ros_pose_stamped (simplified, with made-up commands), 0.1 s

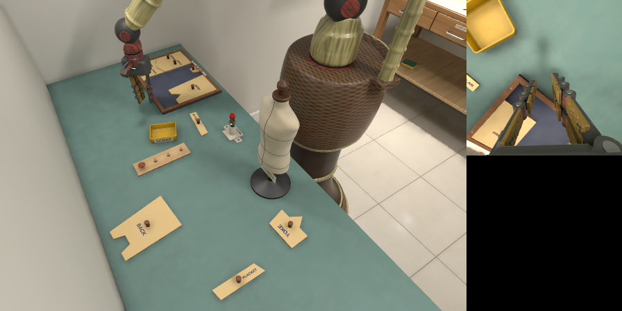R 658 -325 75, 1 -1 -100, 76 -65 1, 30. Base. Camera 790 725 852, -29 -59 -75, -89 45 -1
pose: {position: {x: 0.6584, y: -0.3253, z: 0.0754}, orientation: {x: 0.908, y: 0.418, z: 0.001, w: 0.005}}
gripper: {position: 0.0299}
base: {forward: 0.0000, left: 0.0000, turn_left: 0.000}

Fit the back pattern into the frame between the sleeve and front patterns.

pose: {position: {x: 0.6800, y: -0.2543, z: 0.0754}, orientation: {x: 0.909, y: 0.416, z: 0.002, w: 0.000}}
base: {forward: 0.0000, left: -0.0001, turn_left: 0.000}
